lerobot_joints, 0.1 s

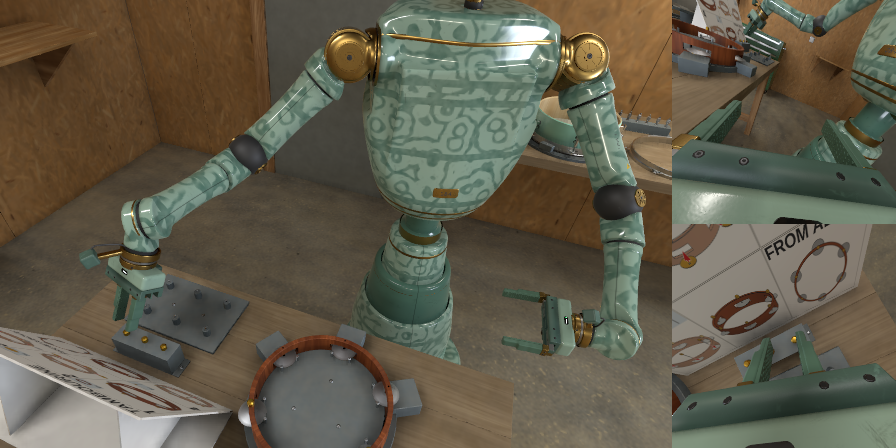R joints 14 44 16 70 55 -79 -145, 449 -659 926, 40 -28 -87, -59 -81 -1, 32. L joints 37 26 -59 44 -74 107 -149, 383 120 885, -27 -96 -7, -95 26 15, 110. Torso joints 431. Base. Camera 953 -275 1590, -77 2 -63, -1 100 4
{"right_j1.pos": 14.4, "right_j2.pos": 43.7, "right_j3.pos": 15.7, "right_j4.pos": 70.0, "right_j5.pos": 54.7, "right_j6.pos": -79.5, "right_j7.pos": -145.5, "right_grip.pos": 29, "left_j1.pos": 36.8, "left_j2.pos": 26.3, "left_j3.pos": -59.5, "left_j4.pos": 44.1, "left_j5.pos": -74.4, "left_j6.pos": 106.9, "left_j7.pos": -149.4, "left_grip.pos": 100, "t1.pos": 431.1, "forward.pos": 0.0, "left.pos": 0.0, "turn_left.pos": 0.0}

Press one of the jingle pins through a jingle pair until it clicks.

{"right_j1.pos": 15.0, "right_j2.pos": 44.3, "right_j3.pos": 15.5, "right_j4.pos": 67.6, "right_j5.pos": 54.0, "right_j6.pos": -77.4, "right_j7.pos": -146.7, "right_grip.pos": 29, "left_j1.pos": 36.8, "left_j2.pos": 26.3, "left_j3.pos": -59.5, "left_j4.pos": 44.1, "left_j5.pos": -74.4, "left_j6.pos": 107.0, "left_j7.pos": -149.5, "left_grip.pos": 100, "t1.pos": 431.1, "forward.pos": 0.1, "left.pos": 0.1, "turn_left.pos": 0.0}
